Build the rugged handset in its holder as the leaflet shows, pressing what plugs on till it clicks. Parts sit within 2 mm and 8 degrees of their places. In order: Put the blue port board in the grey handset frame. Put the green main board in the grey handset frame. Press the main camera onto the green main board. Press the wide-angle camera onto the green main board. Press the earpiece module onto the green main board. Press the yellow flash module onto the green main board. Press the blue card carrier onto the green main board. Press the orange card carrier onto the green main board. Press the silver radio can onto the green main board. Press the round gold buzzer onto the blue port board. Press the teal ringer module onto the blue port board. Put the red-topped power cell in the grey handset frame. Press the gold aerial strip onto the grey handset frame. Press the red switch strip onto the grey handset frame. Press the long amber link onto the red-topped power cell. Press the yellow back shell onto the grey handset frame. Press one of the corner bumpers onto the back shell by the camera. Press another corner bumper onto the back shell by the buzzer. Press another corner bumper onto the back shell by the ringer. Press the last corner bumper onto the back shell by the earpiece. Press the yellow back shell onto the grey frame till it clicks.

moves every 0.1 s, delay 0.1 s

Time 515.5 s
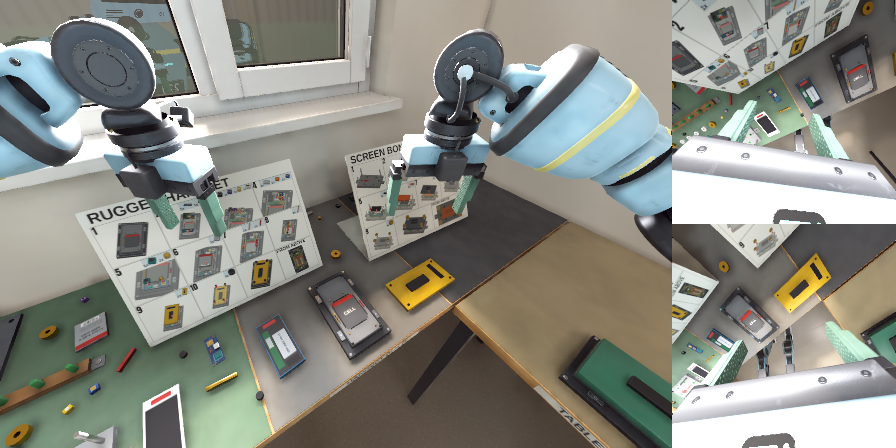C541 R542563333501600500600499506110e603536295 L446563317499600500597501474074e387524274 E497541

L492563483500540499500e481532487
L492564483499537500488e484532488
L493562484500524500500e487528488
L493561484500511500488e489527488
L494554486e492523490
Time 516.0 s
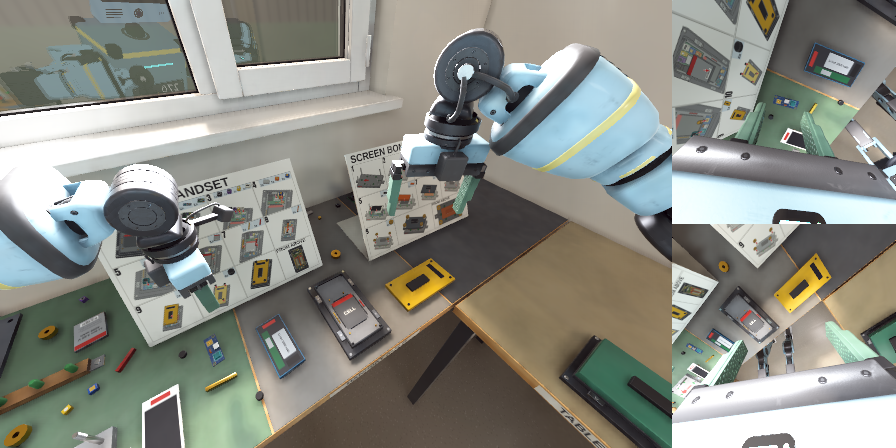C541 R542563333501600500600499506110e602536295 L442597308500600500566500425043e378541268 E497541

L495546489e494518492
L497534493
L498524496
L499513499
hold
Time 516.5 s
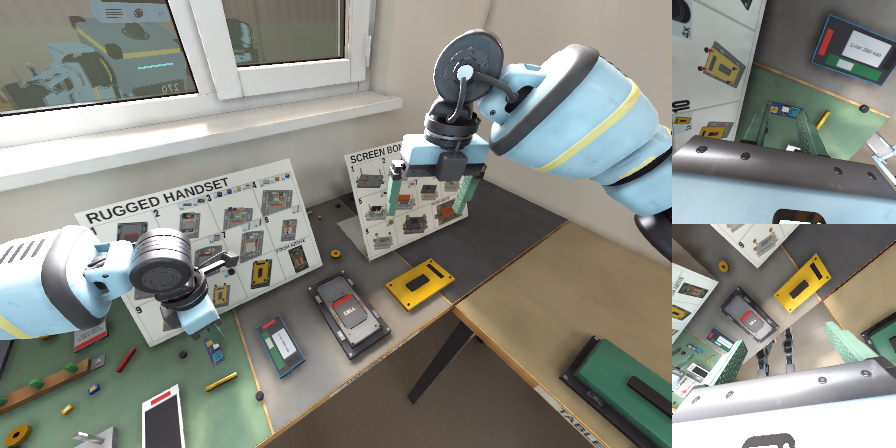C541 R542563333501600500600499506110e602536295 L440617304500600500565500424038e376550264 E497541

hold
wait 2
L498510495500501500493
L496519490500502500486
L496521491
L498516495500501499500
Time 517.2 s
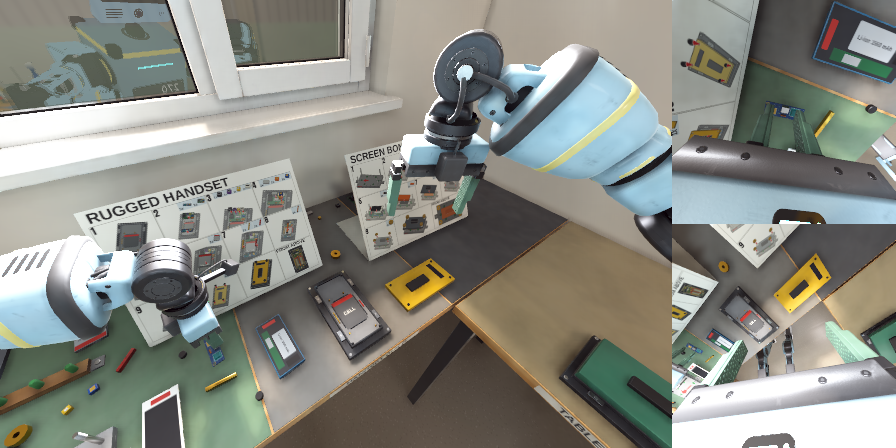C541 R541563333501600500600499506110e602536295 L439622302500600500564500423023e375553263 E497541

L500514497
L500513498
L500508500
L500503500500500500477
hold
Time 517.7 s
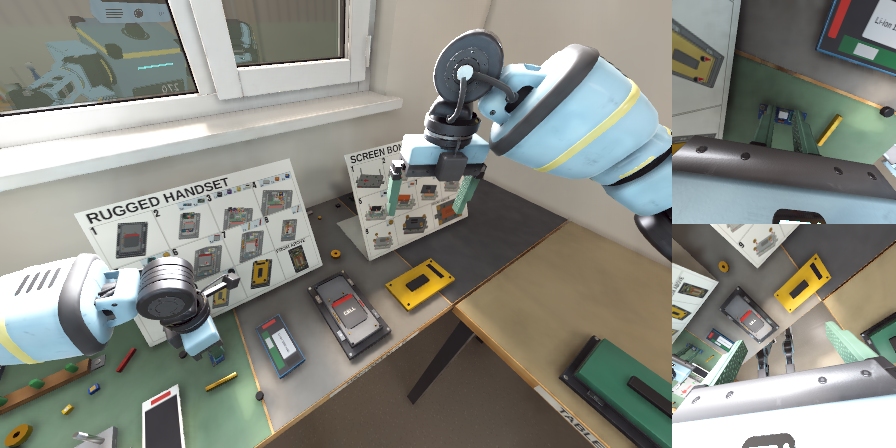C541 R541563333501600500600499506110e602536295 L439628301500600500563500423023e375556262 E497541

hold
hold
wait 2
L500494501
L501485501
L501475502
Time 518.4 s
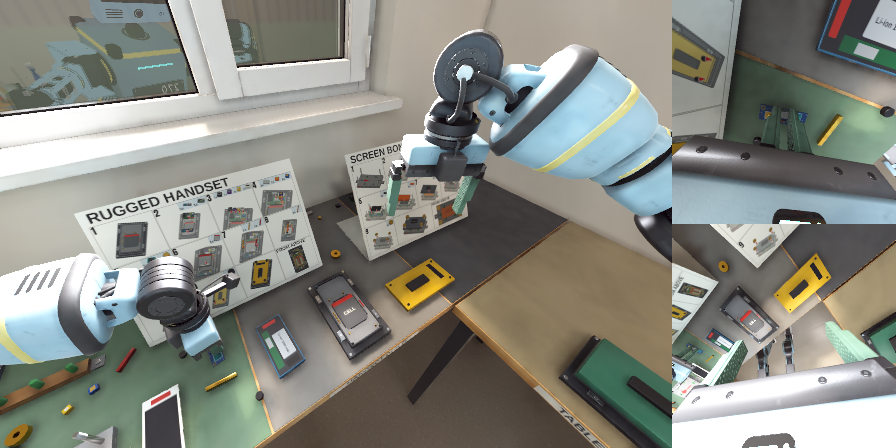C541 R542563333501600500600499506110e602536295 L439628301500600500563500423011e375555262 E497541

L504470501500502500500
L516466502500513500500e507484512
L532465503500524500500e519483525
L548475504500532501500e530490535
L558488505500535500500e543496541
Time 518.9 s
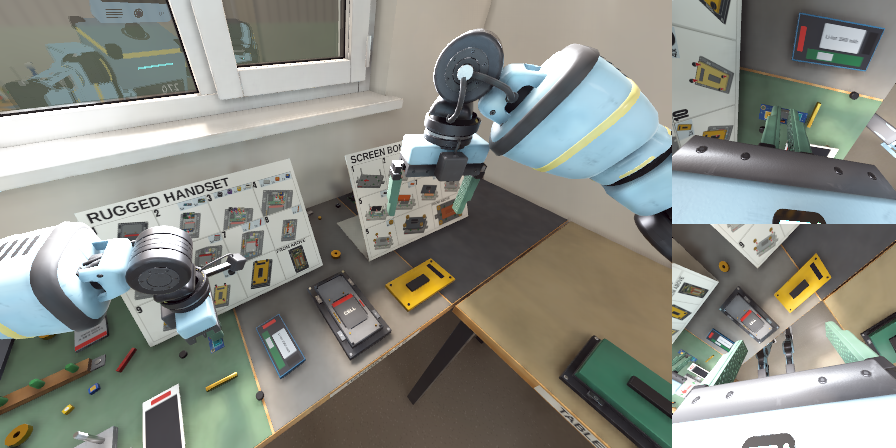C541 R542563333501600500600499506110e603536295 L446611302501600500548500412011e378548267 E497541

L562497505500536500500
L562499505500537500500
L563500505501537499500
L563500505501536499500
L562500505500536499500e558498522
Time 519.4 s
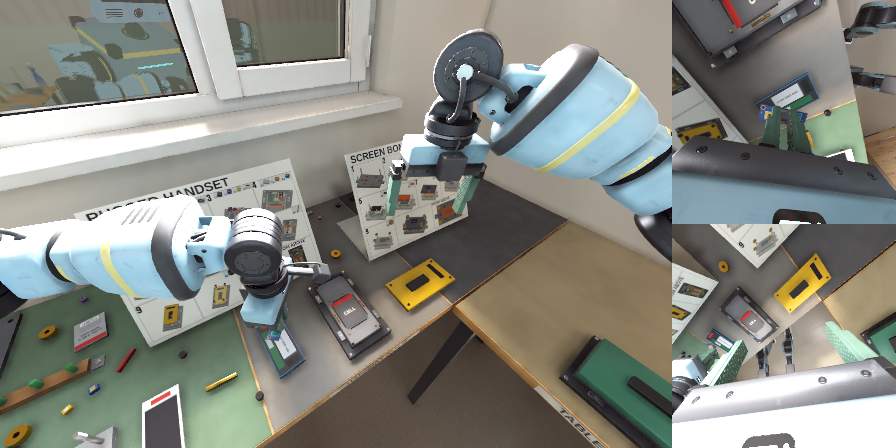C541 R542563333501600500600499506110e602536295 L478608305500600500482499402011e404548287 E497541

L562500505500537500500
L561502506501536500500
L558505505501534499500
L543513503501526499500
L526521502501517499500
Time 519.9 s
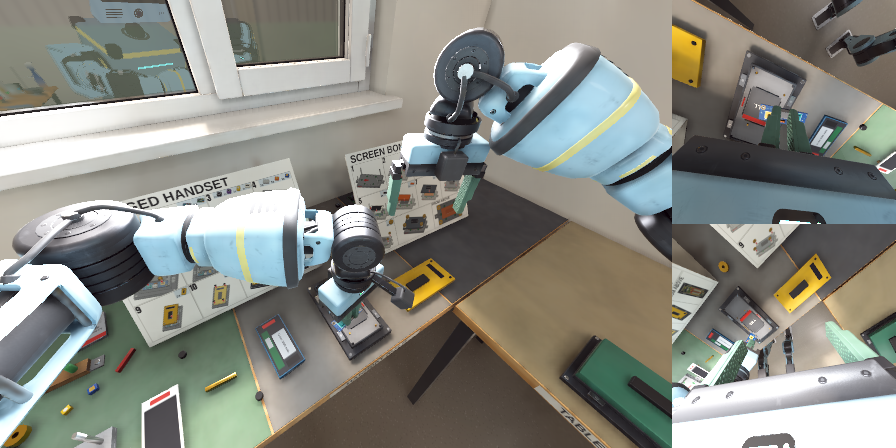C541 R541563333501600500600499506110e602536295 L511609308499600499425499434011e436549296 E497541

L511524502500508499500
L503520501e504508498
L500512500500500500500
hold
hold
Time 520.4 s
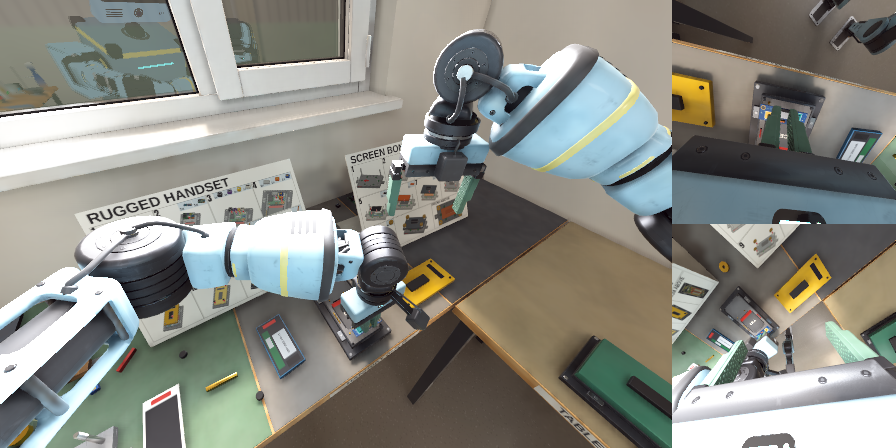C541 R541563333501600500600499506110e603536295 L519619309500600500415500447011e444554295 E497541

hold
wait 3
L497504499501500501500
L495507498
L496507498
L499505499
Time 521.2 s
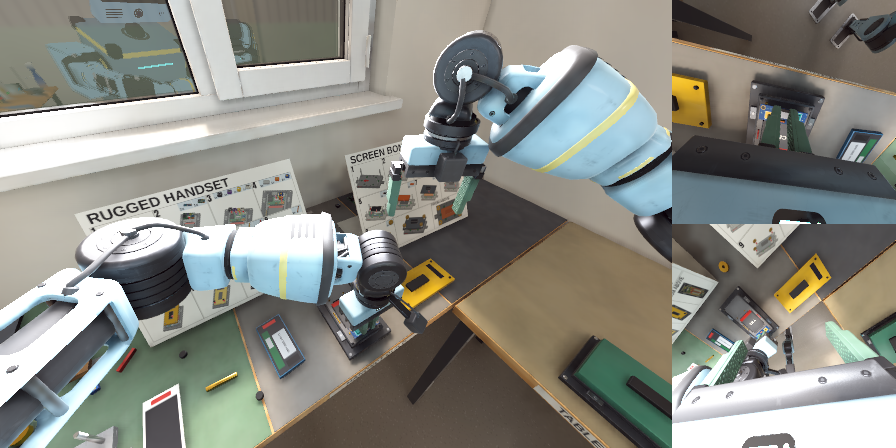C541 R542564333501600500600499506110e602536295 L517621308499600501415499447011e443555295 E497541

L500504499
L501504500
L500504500
L500504500
L500504500
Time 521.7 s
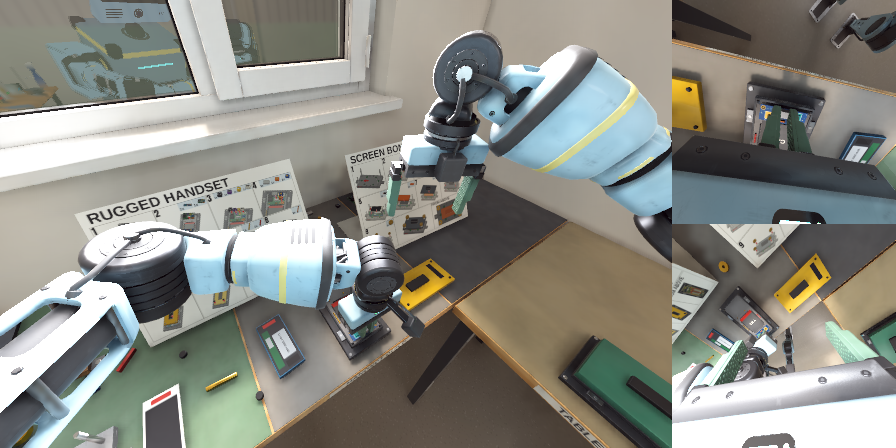C541 R542564333501600500600499506110e602536295 L517623308499600500415499447011e443556295 E497541

L500503500
hold
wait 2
L500501500500500500510
L500501500500500500506
hold
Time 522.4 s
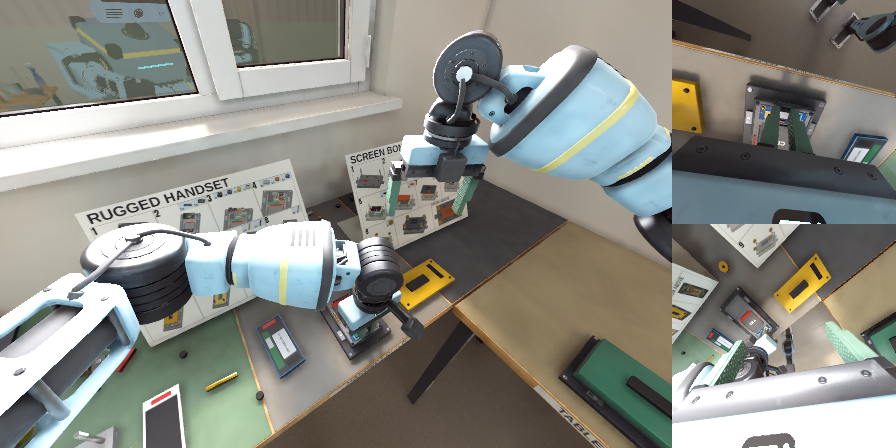C541 R542564333501600500600499506110e602536295 L517624308499600501415500447020e443557295 E497541

hold
L500497500
L500490500
L499481501
L497473500
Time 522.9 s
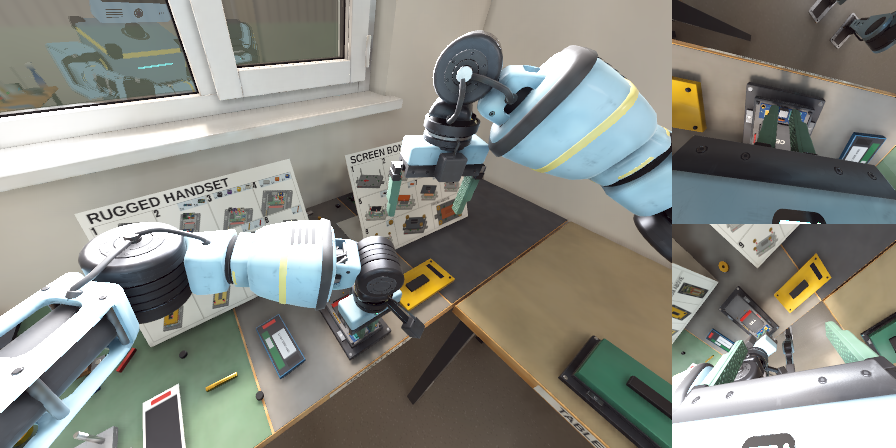C541 R542564333501600500600499506110e602536295 L517622308499600501415499447017e443556295 E497541

L485468500500495500500
L468465501500486500500e468478502
L452467501500479500500
L442473500500474500500
L437479500499472500500
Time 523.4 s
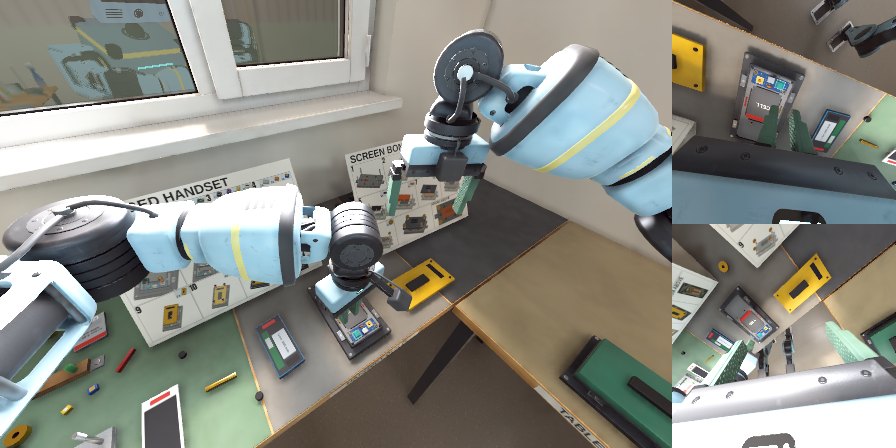C541 R541563333501600500600499506110e602536295 L505605308499600501426500433017e429546295 E497541

L436482500499471500500e439489481
L435482501500471500500e441488476
L436482500500471500500e445489472
L436482500499471500500e448491468
L436482500499471500500e451491464
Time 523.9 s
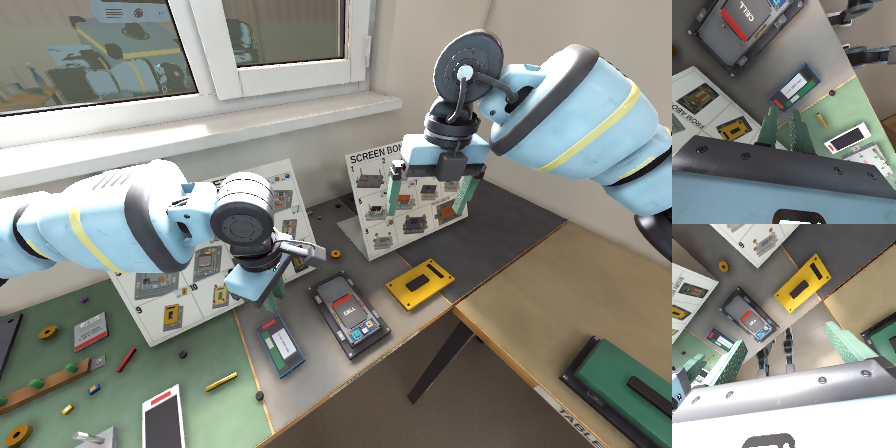C541 R542563333501600500600499506110e603536295 L471595308500600501471501404017e398540284 E497541

L436482501499472500500
L436482501499472500500
L437481500500472501500
L437482500500472501500
L442483500500476500500
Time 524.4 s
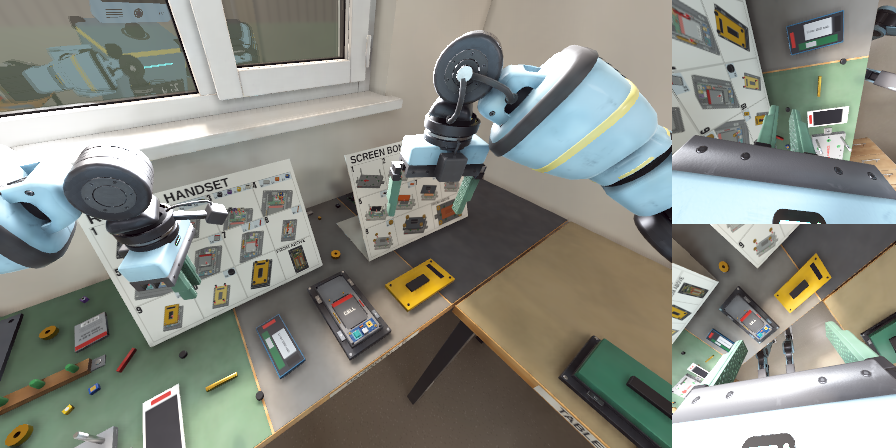C541 R542564333501600500600499506110e603536295 L436585308500600500524500403017e374537263 E497541

L450486500499484500500e482494469
L461489501499492501500e489495479
L472492501500497501500
L483495500
hold
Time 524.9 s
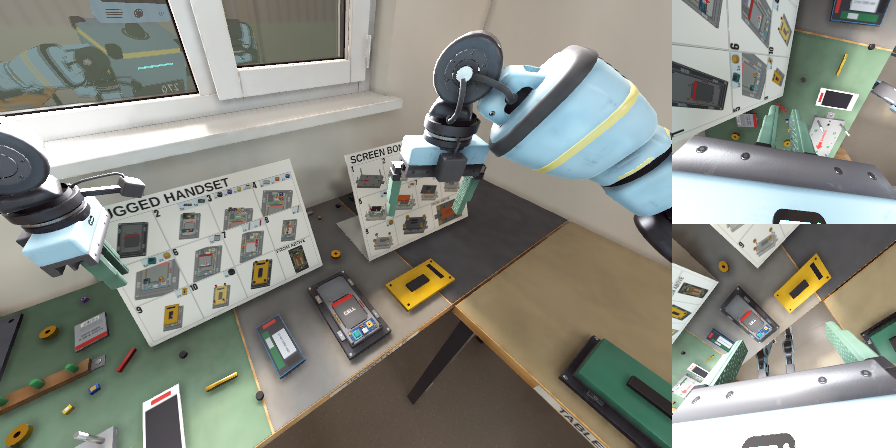C541 R542564333501600500600499506110e603536295 L412578307500600500549500413017e365536248 E497541

hold
L500500501
hold
L500500500
B501499498
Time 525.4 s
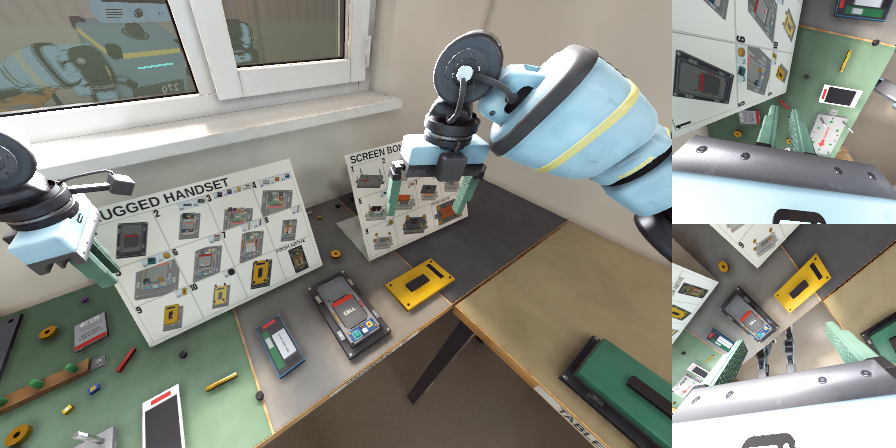C541 R542564333501600500600499506110e602536295 L410577307500600500548500412017e365536247 E497541

B504495491
B510490480
B515484470
B520479461
B524474453
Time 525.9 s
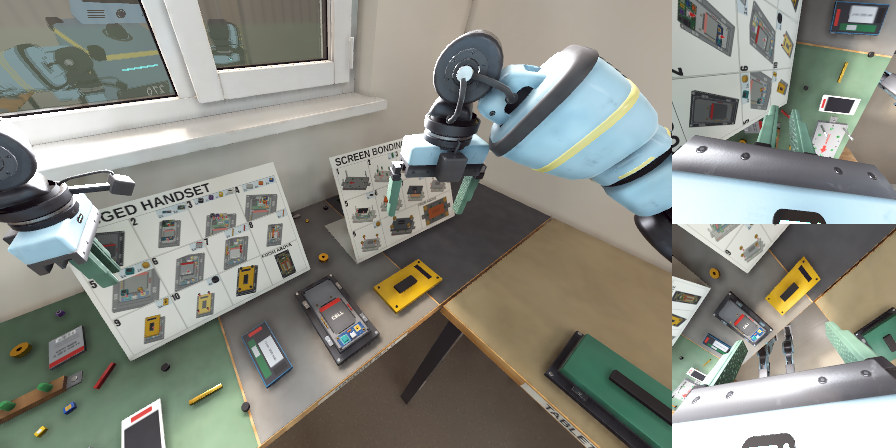C541 R542563333501600501600499506110e603536295 L410577307500600500548500412017e365536247 E497541

B528470445
B530466440
B532463435
B533462432
B534462431
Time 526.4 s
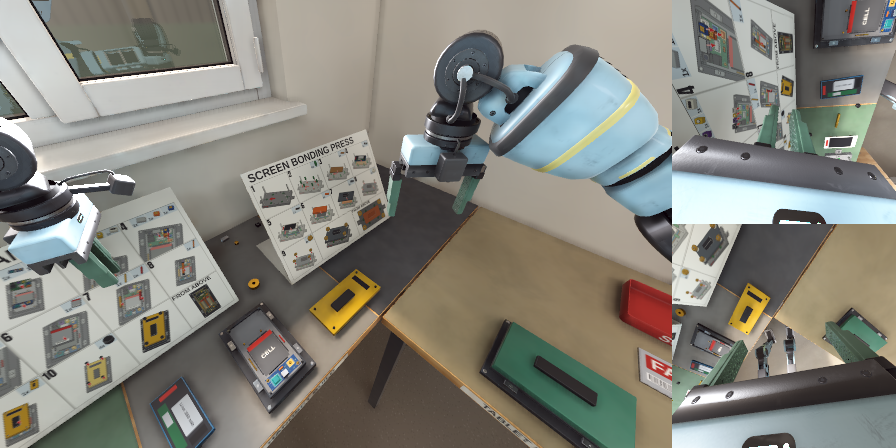C541 R542563333501600500600499506110e603536295 L410577307500600500548500412017e365536247 E497541

B534462431
B533463433
B531464436
B529467441
B526471447
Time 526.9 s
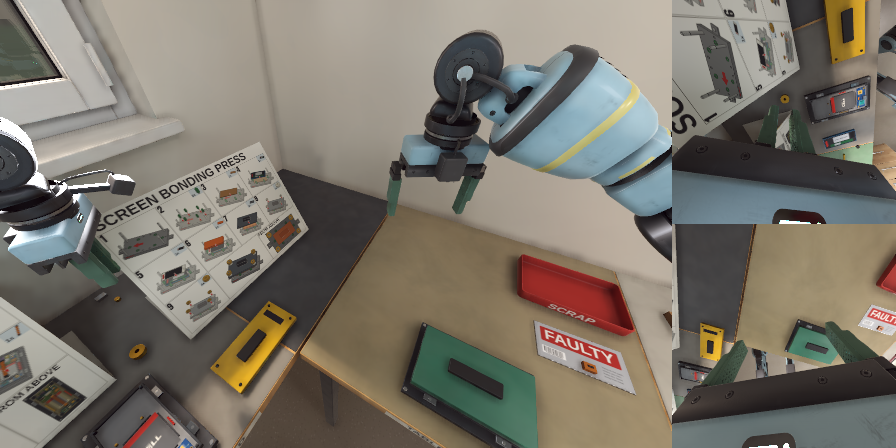C541 R542564333501600500600499506110e603536294 L410577307500600500548500412017e365536246 E497541

B522476456
B518481464
B514486473
B509491483
hold
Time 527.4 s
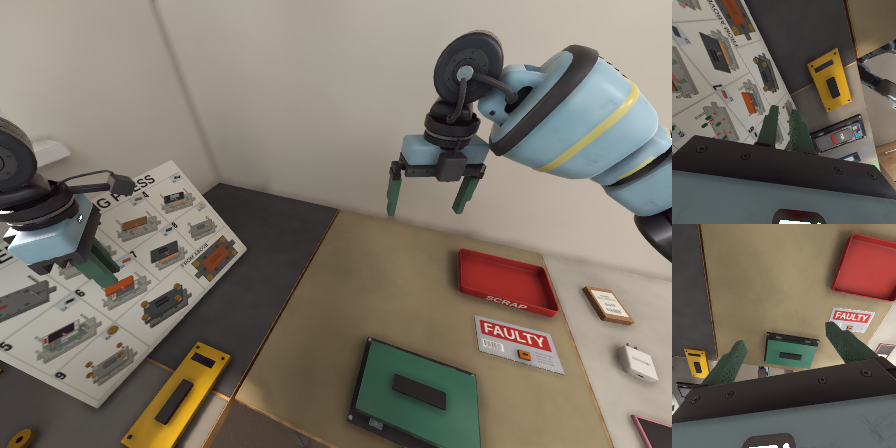C541 R541564333500600500600500506110e602536294 L410577307500600500548500412017e365536246 E497541

hold
hold
hold
hold
hold
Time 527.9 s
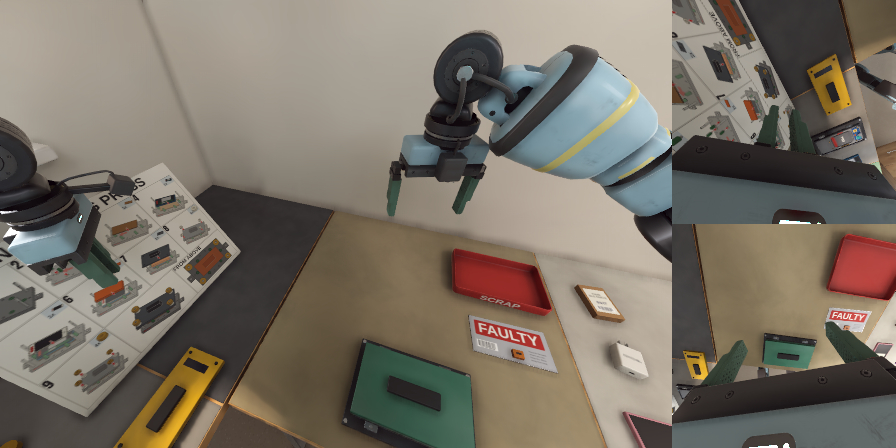C541 R542563333501600500600499506110e603536295 L410577307500600500548500412017e365536247 E497541

hold
hold
L500487500500499499508
L500471501501497498516
L498456506505489492500
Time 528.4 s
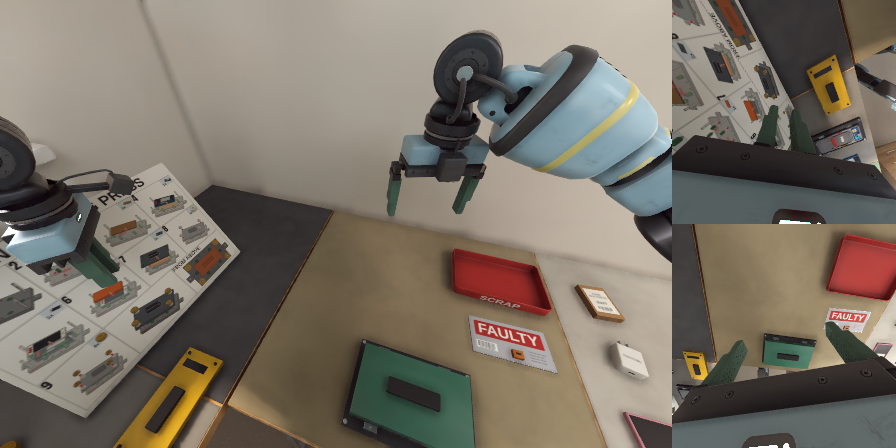C541 R542564333501600500600499506110e603536295 L410575307500600500549500413025e365535247 E497541

L492450513508481484508
L479456524508476479500
L467468535507475477508
L459483542505476477500e497502496
L455494543503477476508e500502501
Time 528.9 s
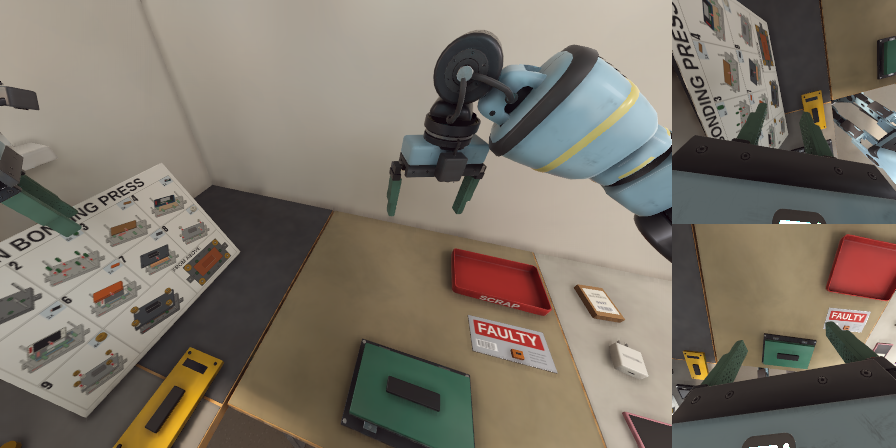C541 R542563333501600500600499506110e603536295 L402553317527595516574491433049e363533243 E497541

L453499538502478475500
L453502529501479476508
L459509511500483479500
L466516496499488484500
L474517490499494491500
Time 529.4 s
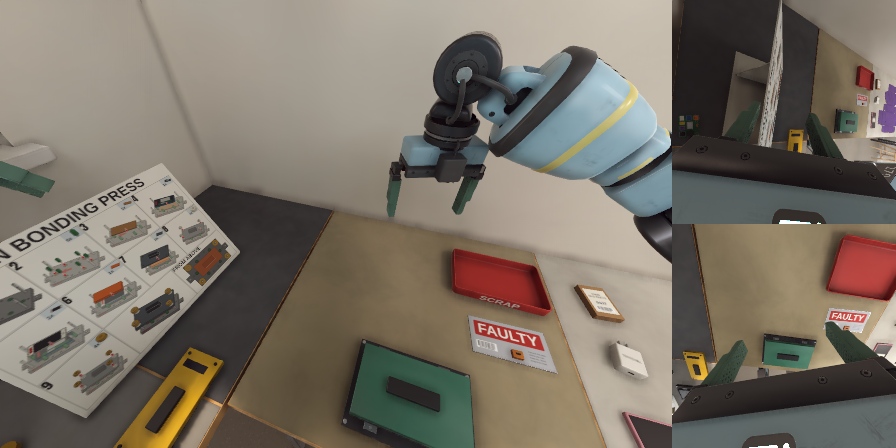C541 R542564333501600500600499506110e603536295 L378552333555576535582456464065e363536243 E497541

L483514492500498497500
L492508496
hold
hold
hold
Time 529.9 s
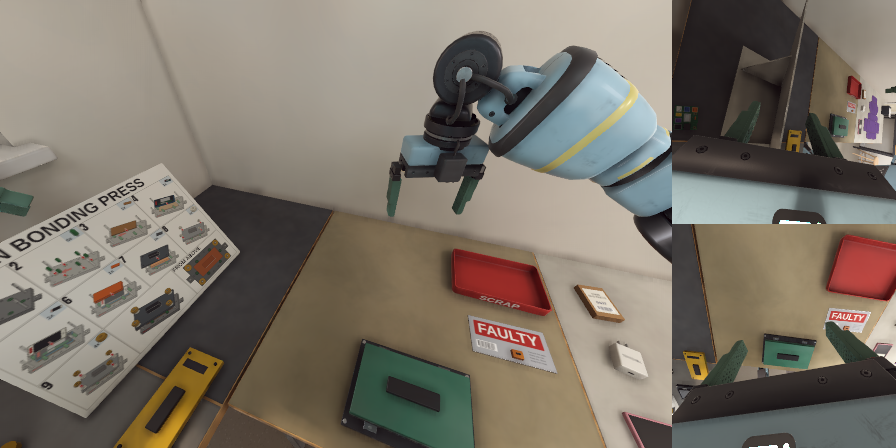C541 R542564333501600500600499506110e603536295 L370558330559571538580449469065e362539239 E497541

hold
L506506503500500500494
L513513506
L516517508500500500494
L516518509500500500494
L516518510500500500494
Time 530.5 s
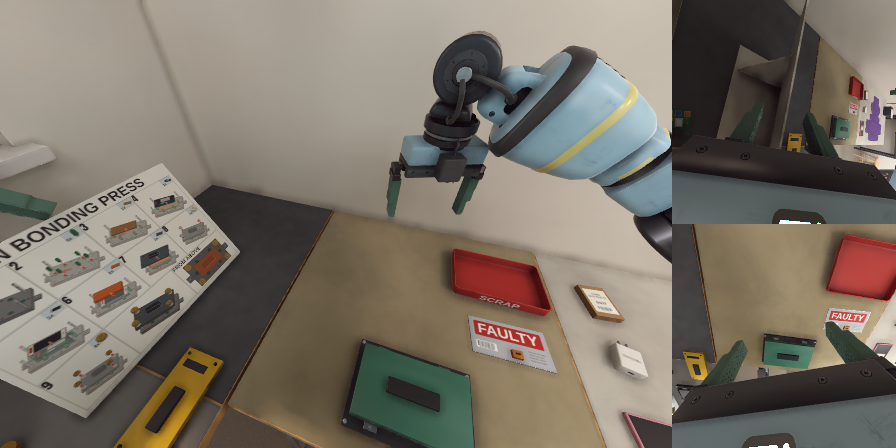C541 R541564333501600500600499506110e602536295 L375563333559571538580449469053e362540239 E497541

L515518510500500500494
L513515508500500500494
L509512506500500500494
L505506503500500500494
L502502501500500500494
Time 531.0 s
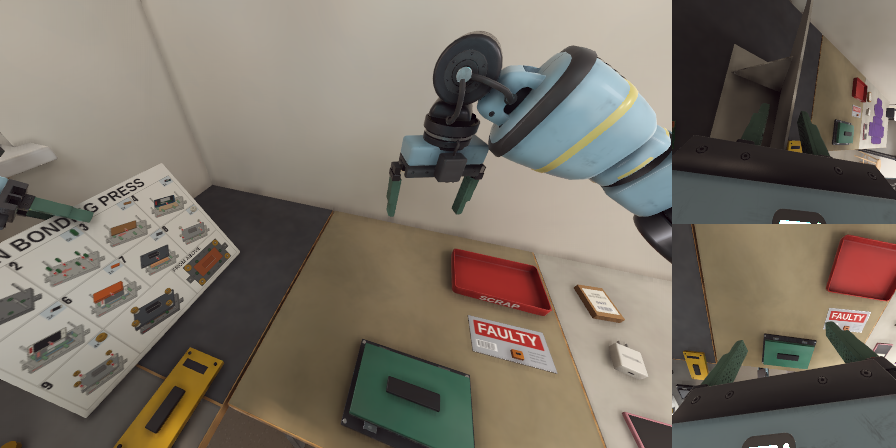C541 R541564333501600500600499506110e602536295 L382571337559571537580449469039e362543242 E497541

L500500500500500500494
L500500500500500500494
L500500500500500500494
L500500500500500500494
L500500499500500500494
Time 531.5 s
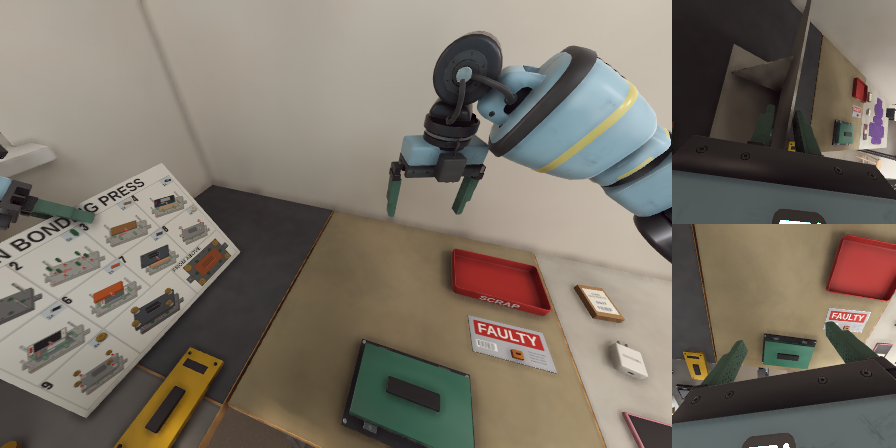C541 R541564333501600500600499506110e602536295 L382571337559571537580449469023e363543242 E497541

L500500499500500500494
L499500500500500500494
L499500500500500500494
L500500500500500500495
L500500500500500500497
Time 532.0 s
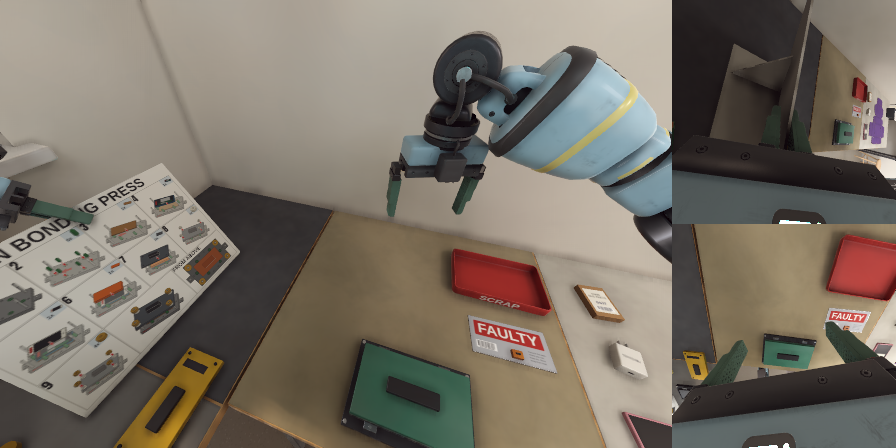C541 R541564333501600500600499506110e602536295 L382571337559571537580449469010e362543242 E497541

L500500500500500500497e500497499
L500501501500500500497e500496499
L499501501
hold
hold
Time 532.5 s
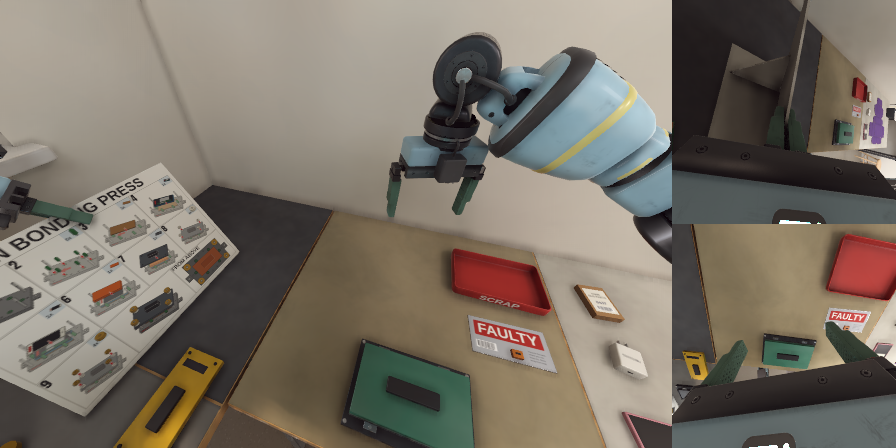C541 R542564333501600500600499506110e602536295 L382571337559571537580449469003e362542242 E497541

L500501500500500500504
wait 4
L500491501
L502481502
L511474508
L521476514
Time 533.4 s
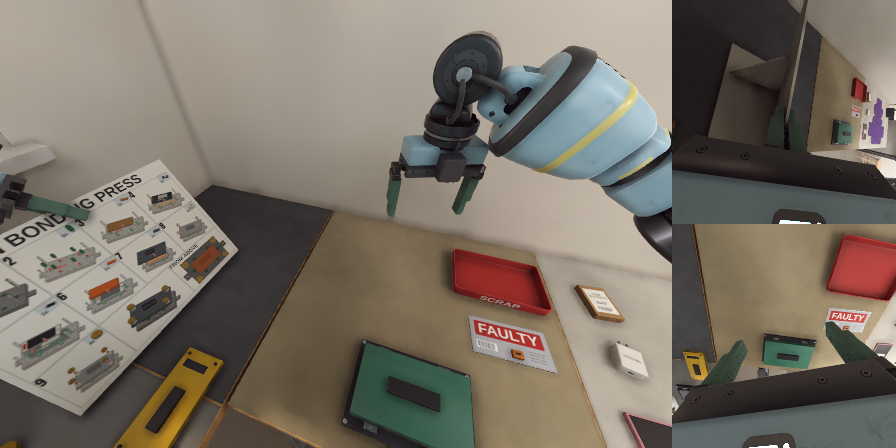C541 R542564333501600500600499506110e603536295 L382568337559572537581450469003e363541242 E497541

L530485520501499499500
L535495524
L537499525500499499500
L537499525e513495523
L537499525
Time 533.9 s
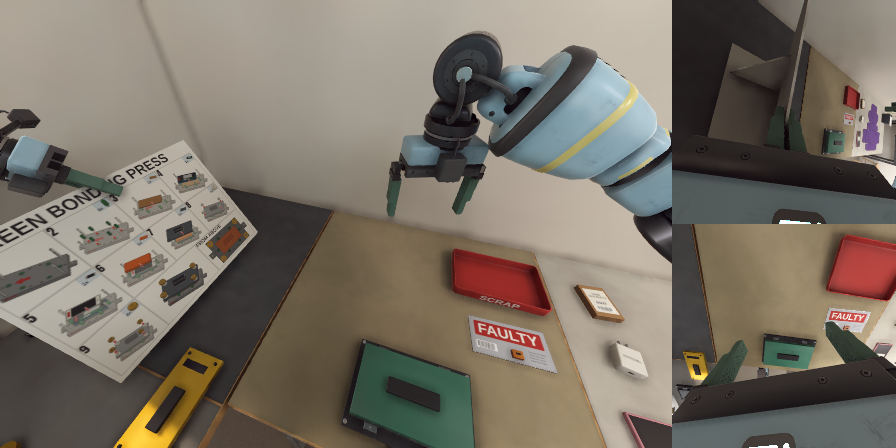C541 R542564333501600500600499506110e603536295 L398561348559571539581450470003e367540252 E497541

L536498525500499499500
L537499525
L537500524500499500500
L536499524
L536499525
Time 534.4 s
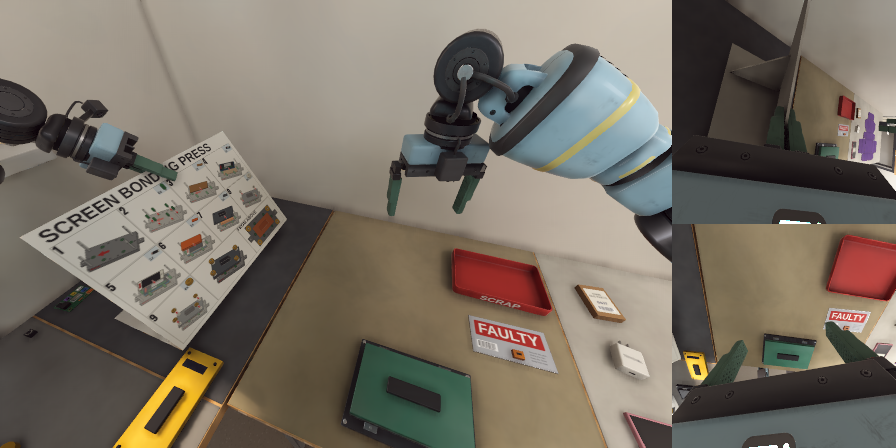C541 R542563333501600500600499506110e603536295 L417561362558571540581450471003e376538265 E497541

L536499524499499499500
L534501522e526495523
L527507518
L518513512
L509518506500499500500
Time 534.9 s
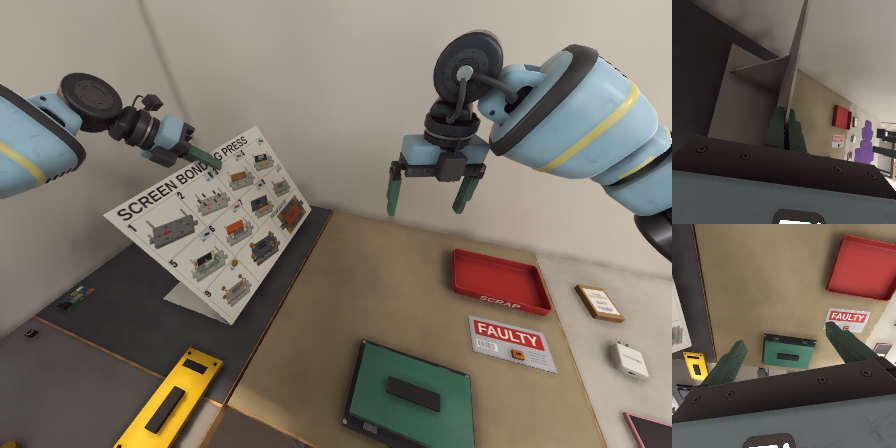C541 R541564333501600500600499506110e602536295 L435562375558571540582449472003e389537278 E497541

L503516502
L500514500
L500510499
hold
hold
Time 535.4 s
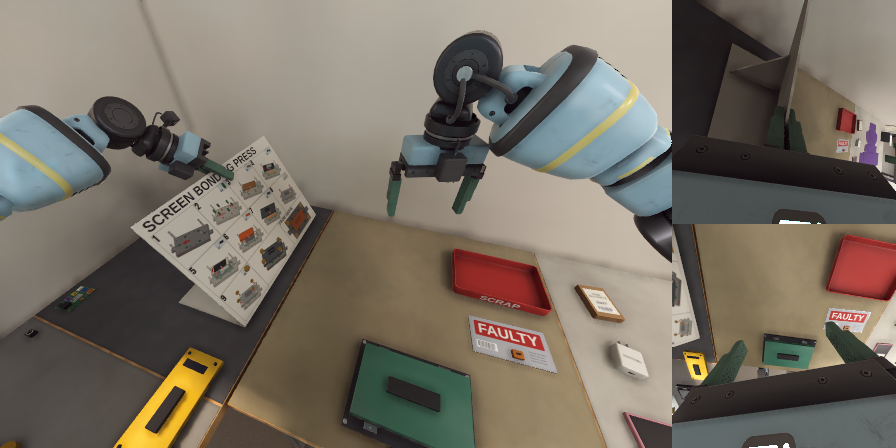C541 R542564333501600500600499506110e603536295 L438571377557571541582450473003e391541279 E497541

hold
L500501500500500500532
hold
hold
hold
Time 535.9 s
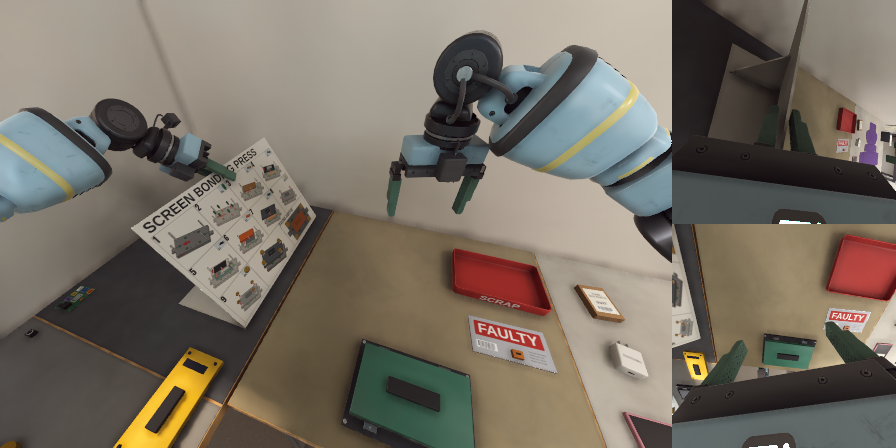C541 R542564333501600500600499506110e602536295 L438571376557571540582450473024e391541280 E497541

hold
hold
L497496498500500500508
L491488494
L485481490500500500514
L482478487
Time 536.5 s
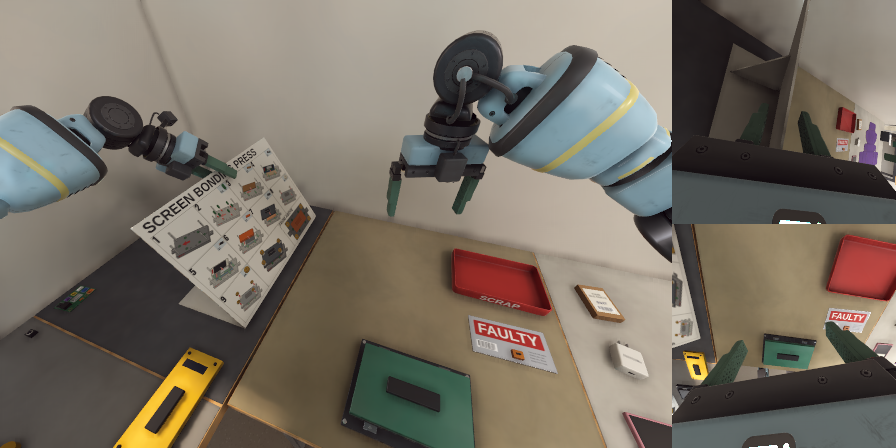C541 R541564333501600500600499506110e602536295 L436569375557571540582450473043e389540278 E497541

L481478487
L482478488e488488488
L480480490
L474483494
L462486495496496501500
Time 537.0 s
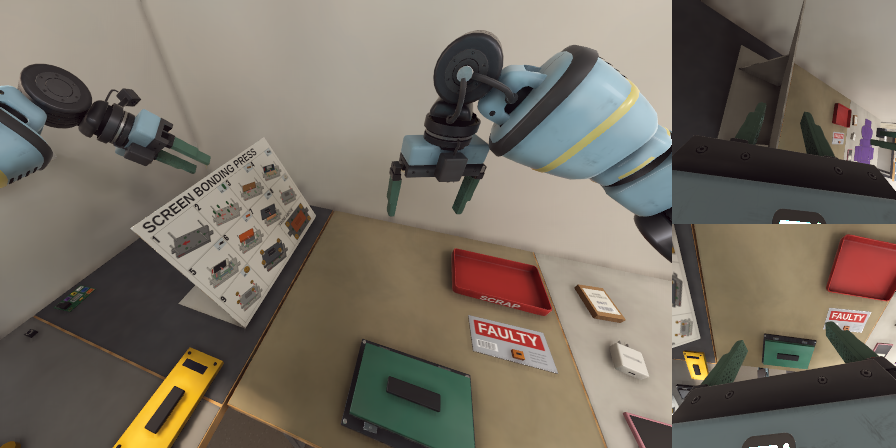C541 R542564333501600500600499506110e602536295 L426557369557571540582450473050e383535272 E497541

L448488492489489502500
L442497485484483503497
L443514477481479505500e488491485
L450532471480476506500e482498480
L460546468481474507500e478506474
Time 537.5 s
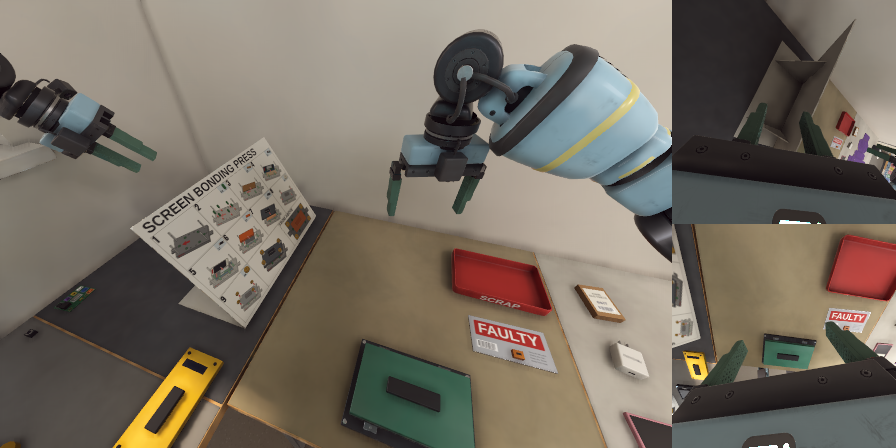C541 R541563333501600500600499506110e602536295 L400555362545582536587451503047e379530268 E497541

L467554466483473507500e478510474
L469555465484473507500
L470552466487472508497
L471557465487472509500
L471553467489471510500
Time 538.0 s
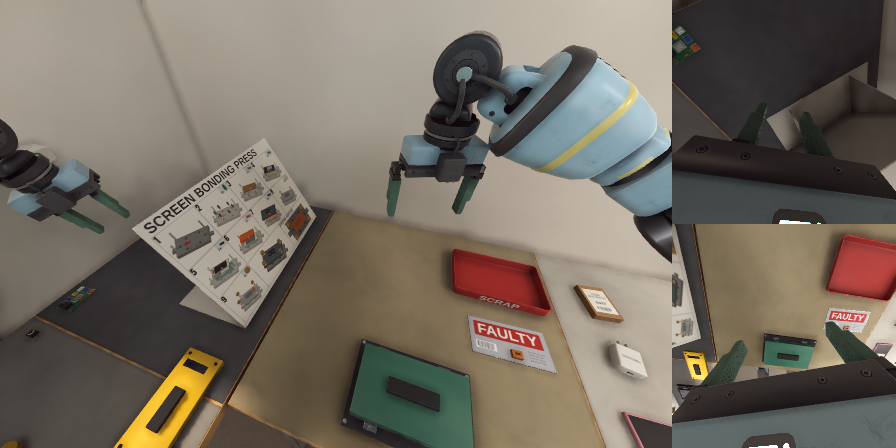C541 R541564333501600500600499506110e603536295 L381583344518595524576471559043e368536254 E497541

L469553467490471511500
L463549473492471511500e496508492
L454541483494471511500e501506502
L450529493496475511497
L452519500498483508500
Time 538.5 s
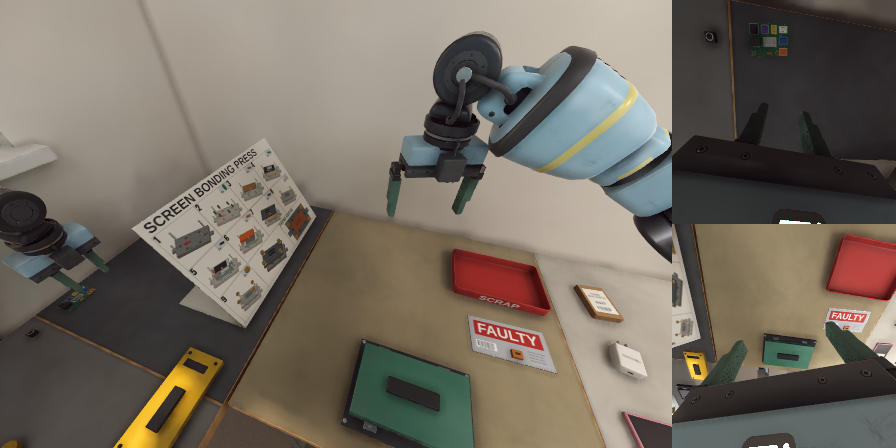C541 R541564333501600500600499506110e603536295 L362610329490599509536495593044e365541249 E497541

L460513503499491505500
L475513503
L488511502500499501500
L496505501
hold
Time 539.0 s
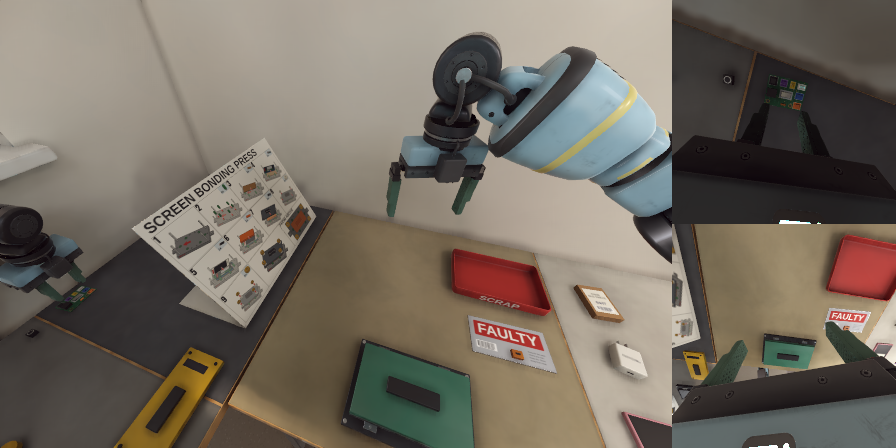C541 R542564333501600500600499506110e603536295 L344619329481598504520500598041e368546254 E497541

hold
hold
hold
L512501495500500500497
L524502489500500500493
L525505485
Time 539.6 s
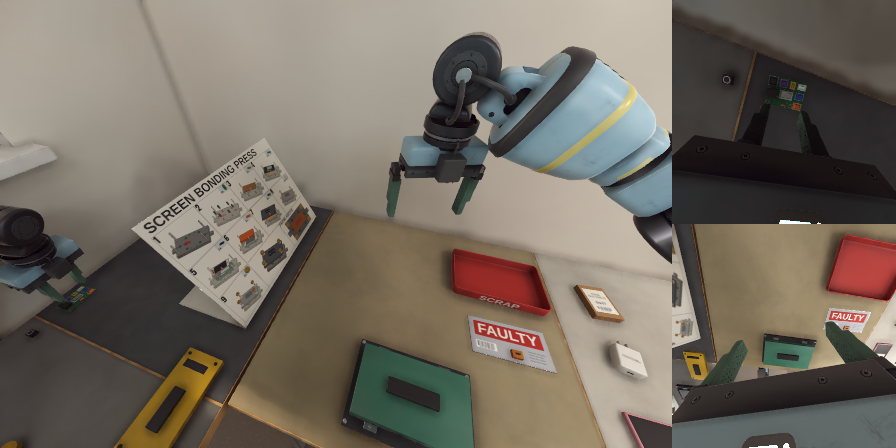C541 R542564333501600500600499506110e603536295 L346619328480598504520500598038e368545253 E497541

L517509485500500499497
L492511492e498499495
L468509500500500500496
L463507504
L472509503
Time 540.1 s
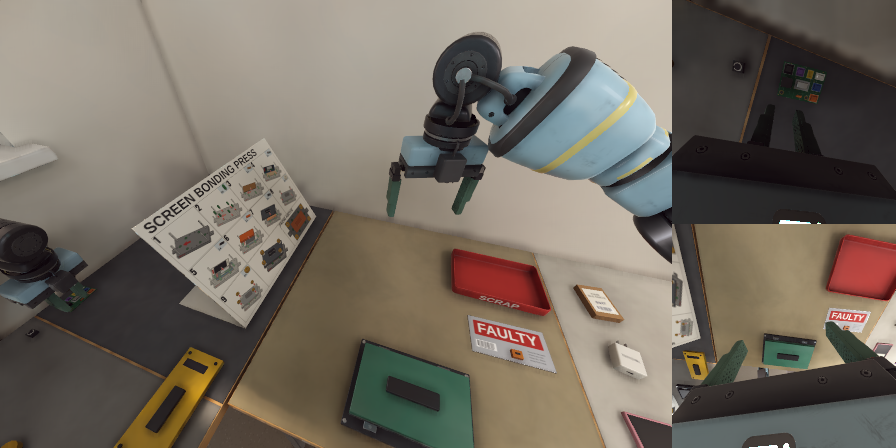C541 R541564333501600500600499506110e602536295 L346623324480598504520500598027e365545249 E497541

L483511502
L492512501
L497508500
L499502500500500500473
L500500500
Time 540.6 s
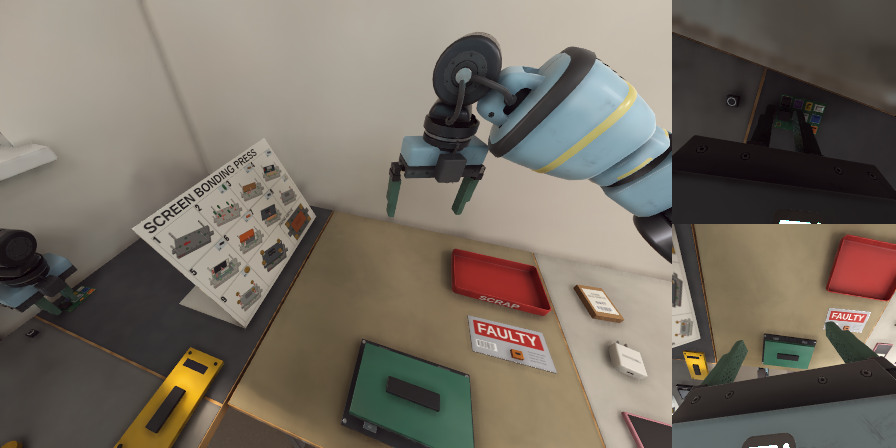C541 R541564333501600500600499506110e603536295 L338628324481598504520500598027e367549252 E497541

hold
hold
hold
hold
L500493500
L502486499
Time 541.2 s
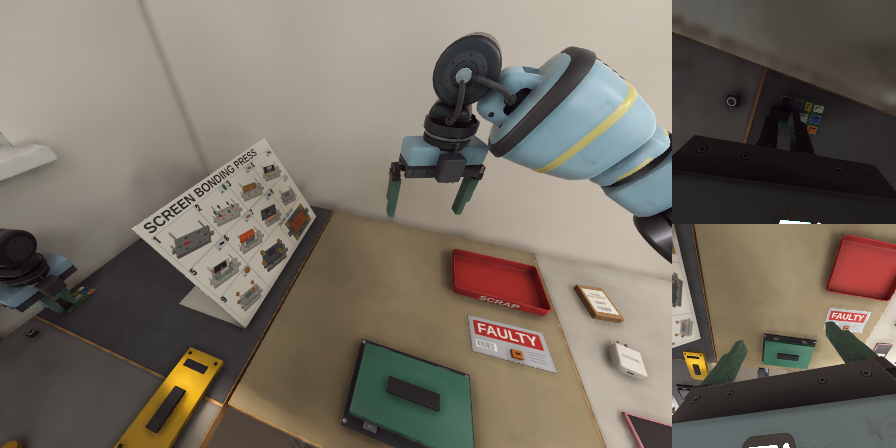C541 R541564333501600500600499506110e603536295 L338628324481598504520500598015e367549252 E497541

L511484493
L521486485
L531482477500501498500
L539475472499502496500
L542466473498503496500
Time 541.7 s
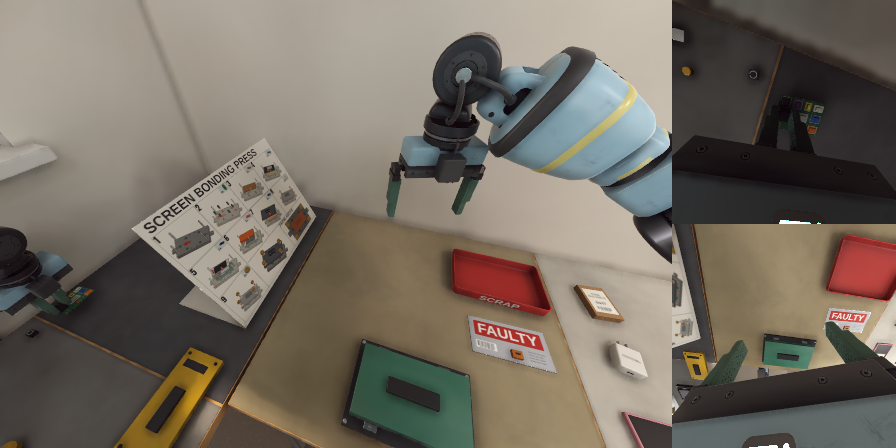C541 R541564333501600500600499506110e603536295 L348619317482598504521499598015e363545242 E497541

L544461477498503496500
L548463479498503495500
L553468479498503495500
L555471479498503495500
L556472479498504495500
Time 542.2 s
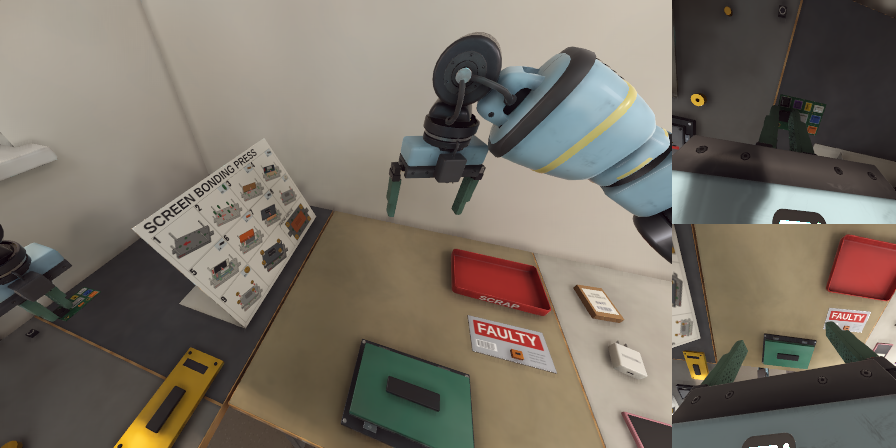C541 R542564333501600500600499506110e603536295 L374600304489599503527500596015e359541230 E497541

L556473479498504495500e500492502
L557473479498503495500e501490507
L555473480498503495500e502490511
L553475480498503495500e504491514
L548477482499503496500e506490515
